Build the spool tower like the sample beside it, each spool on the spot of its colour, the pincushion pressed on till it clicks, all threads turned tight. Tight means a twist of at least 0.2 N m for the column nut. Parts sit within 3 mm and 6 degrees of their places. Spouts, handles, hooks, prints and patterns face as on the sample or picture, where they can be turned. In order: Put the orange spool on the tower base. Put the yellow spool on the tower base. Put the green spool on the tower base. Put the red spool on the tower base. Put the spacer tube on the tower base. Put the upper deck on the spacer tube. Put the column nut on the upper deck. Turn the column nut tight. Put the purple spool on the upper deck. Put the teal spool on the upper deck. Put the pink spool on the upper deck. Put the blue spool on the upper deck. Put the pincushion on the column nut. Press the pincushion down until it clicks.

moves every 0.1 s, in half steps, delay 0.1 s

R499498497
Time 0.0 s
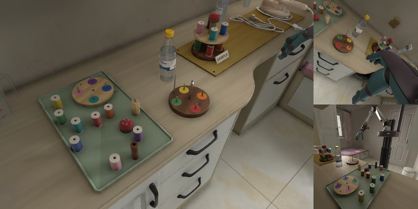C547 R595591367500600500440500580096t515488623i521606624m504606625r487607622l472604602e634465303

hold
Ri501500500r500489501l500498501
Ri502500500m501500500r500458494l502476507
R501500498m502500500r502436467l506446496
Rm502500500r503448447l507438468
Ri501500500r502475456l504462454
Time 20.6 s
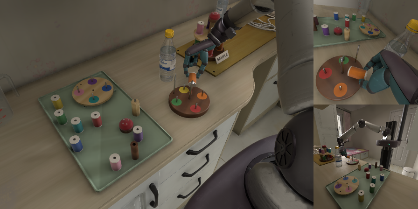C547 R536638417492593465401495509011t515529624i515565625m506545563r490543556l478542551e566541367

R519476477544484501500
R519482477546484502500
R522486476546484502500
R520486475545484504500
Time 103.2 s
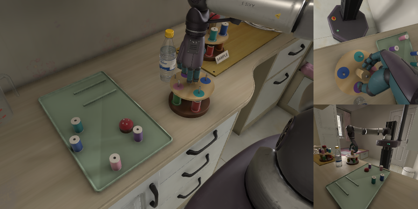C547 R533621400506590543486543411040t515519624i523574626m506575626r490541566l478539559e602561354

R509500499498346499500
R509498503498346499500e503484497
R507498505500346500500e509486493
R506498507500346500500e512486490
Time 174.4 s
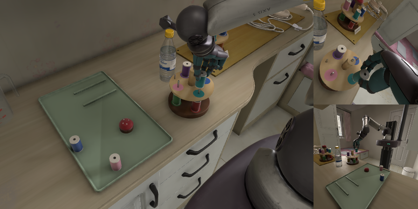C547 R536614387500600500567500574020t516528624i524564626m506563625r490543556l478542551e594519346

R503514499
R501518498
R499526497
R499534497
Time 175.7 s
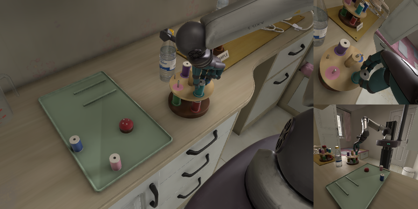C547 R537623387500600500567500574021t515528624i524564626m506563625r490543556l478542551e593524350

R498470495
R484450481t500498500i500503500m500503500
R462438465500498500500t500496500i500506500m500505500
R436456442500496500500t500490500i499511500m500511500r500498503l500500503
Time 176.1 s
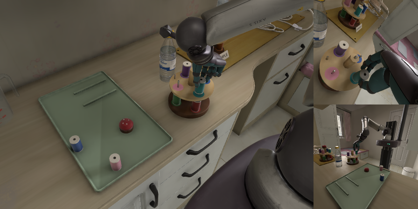C547 R536620387500600500567500574024t515526625i525566626m506565625r490543556l478542551e594523349

R413488425500494500500t500492500r500498506l501498505e434498535
R400518414500492500500i499505500r500499505l501498506e413522557
R397534411500492500500m501502500r500500503l500499503e397538566
R397538409500492500500i500499500r500500502l500500502e384542566
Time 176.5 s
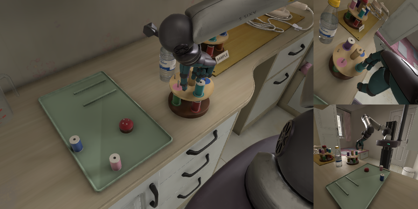C547 R524615377500600501565500576043t515518625i524577626m506576625r490541561l479540556e585520352

R397540409500492500500r500500502l500500502e373546560
R395540408500492500500r500500502e364550552
R395542408500492500500r500500502e356554543
R395542408498492499500r500500502l500499501e352556531
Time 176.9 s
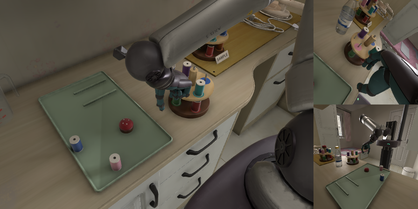C547 R507622362500600501562499579044t515517625i524576626m507576625r490541563l478540558e565527362

R397542409500492500500e350558519
R397542409500492500500r500499501e342540499
R399540409500492500500r500499501e341526481
R402538413499492502500l501500500
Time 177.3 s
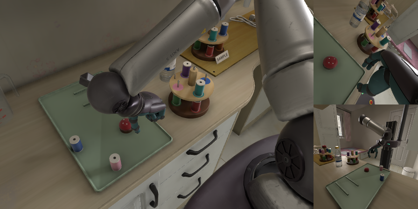C547 R490629348500600501558499581044t515517625i524576626m507576625r490541565l478539559e540536366

R410536420499492502500
R428528435
R449520453500496500500
R472510472
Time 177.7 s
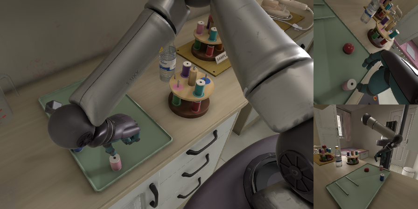C547 R475635335500600501555499584044t515517625i524576626m507576625r490540566l479539559e518541362

hold
hold
hold
hold
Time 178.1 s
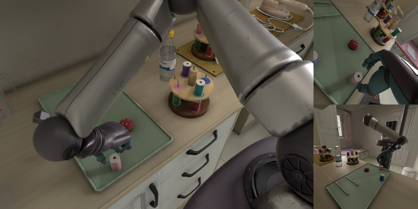C547 R471636331500600501554499584044t515517625i524576626m507576625r490540566l479539559e513542360

hold
R504498501
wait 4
R504508501500498500500
R504520501
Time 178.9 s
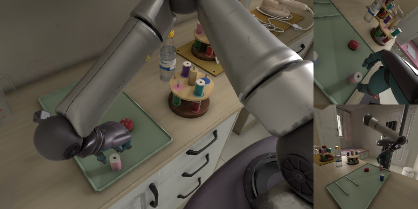C547 R472636332500600501554499584044t515517625i524576626m507576625r490540566l479539559e513542360

R504538500
R504550500t500507500i500492500m500494500
R504550500t500513500i500486500m500488500e489538502
R503540499i500486500m500488500
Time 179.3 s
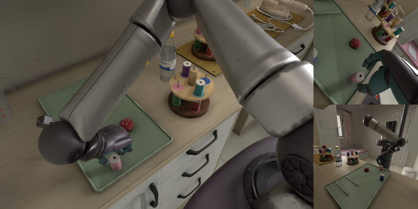C547 R472641332500600501553499585041t515518625i524574626m507575625r490540566l479539559e512545360

R502524501i500492499m500495500
Rt500499500i500498499m500497500
R503504499t501505498i499495498m500498499
R503502499t502511497i499493498m499496498r500500497l500500498
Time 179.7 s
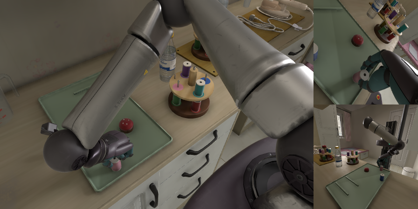C547 R472646332500600501553499585023t514527625i524564626m507565626r490540566l479539559e511549360

Rt502515496i499491498m499495498
Rr500500497l501500497
R506492502r500500497
R508480507r500500497l501501498
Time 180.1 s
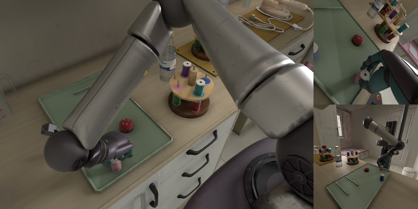C547 R472646332500600501553499585020t515528624i525563626m506564625r490540563l479539557e511549360

R521462525499496502500r500500497l500500498
R538444548499494502500
R558434573500492500500r500500497l500500498e605430526
R573428591500490500500e630424523
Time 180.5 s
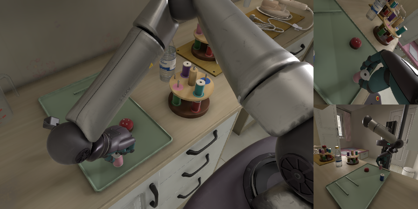C547 R474642335500600500552500585020t515528624i525563626m506564625r490540560l479539555e516545361

R580430602500488500500
R583430605500486500500r500501498l500501498
R586434608500486500500
R586434608501488498500e652424475
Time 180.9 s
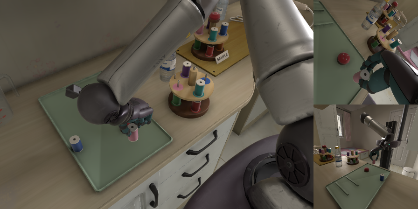C547 R486631350499600500547500588020t515528624i525563626m506564625r491540558l479540553e538532364

R586436608500488500500r499502499l500501499e648434463
R586438608500488500500e643442455
R587442611502486501500e633446445
R589446612502486501500e622456441
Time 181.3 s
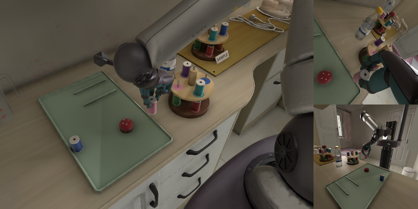C547 R499621368500600500540501591020t515528624i525563626m506564625r490542556l478541551e562520359

R587454611502486501500e610466440
R584464606502488501500e594480447
R571482590503490499500e571494464
R551502564503492499500
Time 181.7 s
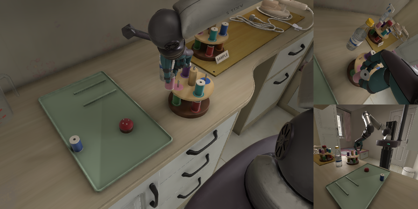C547 R513613386500600500533500594020t515528624i525563626m506564625r490542556l478542551e580514350

R531514537
R515514516500498500500
hold
Rt501513497i497491497m501495498r500501500
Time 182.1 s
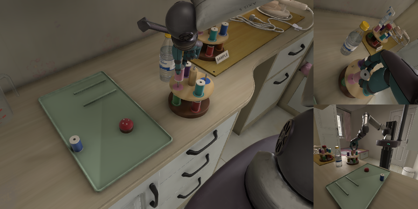C547 R520614395500600500530500595020t515528624i525563626m506564625r490542556l478542551e586515348

hold
hold
hold
hold
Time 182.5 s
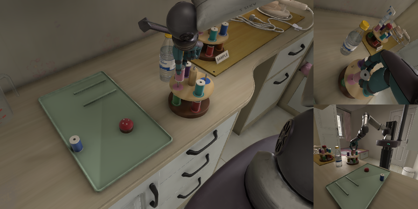C547 R520614395500600500530500595021t514528624i524562626m506564625r490543556l478542551e586515348

R500498496
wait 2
R498502499
R497508501
R497514501
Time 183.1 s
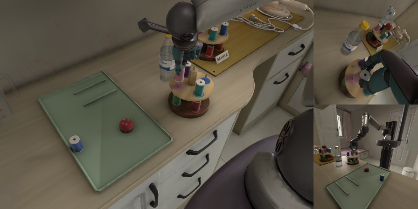C547 R520614395500600500530500595021t514528624i524562626m506564625r490543556l478542551e586515348

R498518499
R501526498
R501534496
R501538496
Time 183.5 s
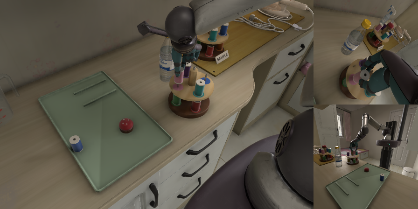C547 R519617395500600500530500595021t514528624i524562626m506564625r490543556l478542551e585517350

R501534496
R501522498
hold
hold
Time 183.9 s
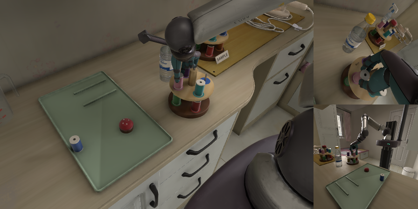C547 R519623395500600500530500595021t514528624i524562626m506564625r490543556l478542551e584520352

hold
hold
Rt501507498i499496499m500498499
R499494497t501500500i500499500m500499500
R499484497t500498500i500502500m500502500e507496494
